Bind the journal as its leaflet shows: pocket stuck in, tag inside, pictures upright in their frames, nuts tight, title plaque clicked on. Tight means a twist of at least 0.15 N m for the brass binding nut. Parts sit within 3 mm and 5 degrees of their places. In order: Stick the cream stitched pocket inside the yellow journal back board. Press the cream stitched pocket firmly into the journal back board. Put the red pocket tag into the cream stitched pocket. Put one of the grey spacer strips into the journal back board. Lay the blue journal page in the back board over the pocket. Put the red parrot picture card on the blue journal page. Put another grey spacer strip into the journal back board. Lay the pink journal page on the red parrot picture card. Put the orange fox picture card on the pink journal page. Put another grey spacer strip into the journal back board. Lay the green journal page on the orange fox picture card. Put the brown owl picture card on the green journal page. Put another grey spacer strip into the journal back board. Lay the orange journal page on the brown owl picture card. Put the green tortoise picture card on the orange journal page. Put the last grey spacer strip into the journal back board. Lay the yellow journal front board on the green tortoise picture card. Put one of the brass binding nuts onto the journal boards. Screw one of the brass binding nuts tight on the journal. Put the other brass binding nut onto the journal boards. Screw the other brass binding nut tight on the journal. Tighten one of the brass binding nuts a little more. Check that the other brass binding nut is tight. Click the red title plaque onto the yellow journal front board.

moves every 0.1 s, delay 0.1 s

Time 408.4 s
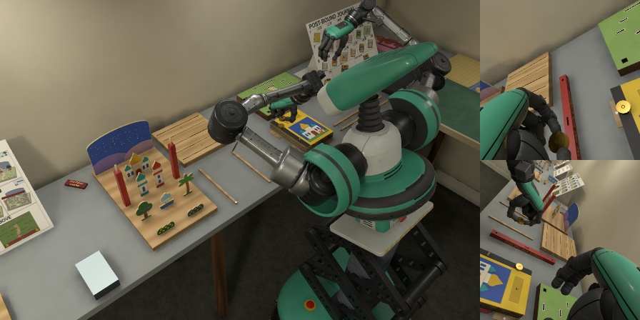C543 R586683589478597488413475457036t515522625i523573625m506572625r490540566l479539559e673683565 L537712529500600501584500446010t518471607i518437608m507455563r490457556l478458551e491661461

B483463500
L499500500 B485469500
B490479500
hold
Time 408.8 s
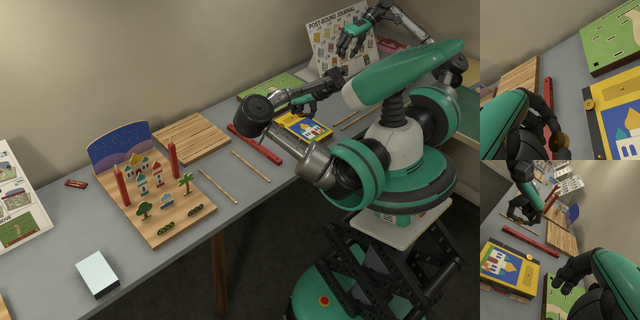C543 R601683593477597488414474457036t515522625i523573625m506572625r490540566l479539559e689683569 L552712533499600501584501445010t519471607i518437608m507455563r490457556l478458551e507661465

hold
hold
hold
hold
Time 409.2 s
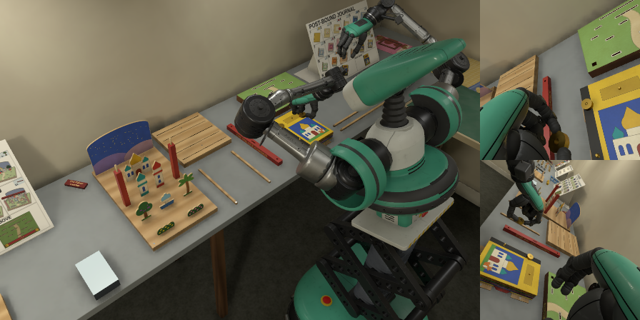C543 R602683593477597488414475457036t515522625i523573625m506572625r490540566l479539559e691683570 L553712533500600501584500446010t519471607i518437608m507455563r490457556l478458551e509661466

hold
hold
hold
hold
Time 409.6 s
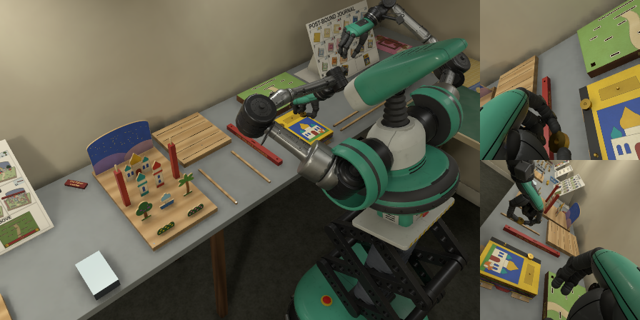C543 R603683593477597488414474457036t515522625i523573625m506572625r490540566l479539559e691683570 L554712533500600501584501445010t519471607i518437608m507455563r490457556l478458551e509661466

hold
hold
L500502500
L500506500
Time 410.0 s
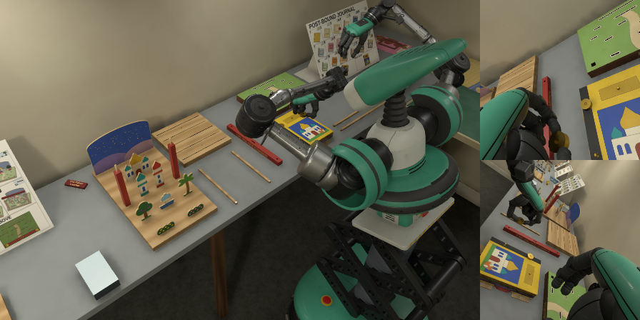C543 R603683593477597488414474457036t515522625i523573625m506572625r490540566l479539559e691683570 L554712533500600501584501445010t519471607i518437608m507455563r490457556l478458551e509661466

L500515499
L500525499
L499537499
L499544499e497516506
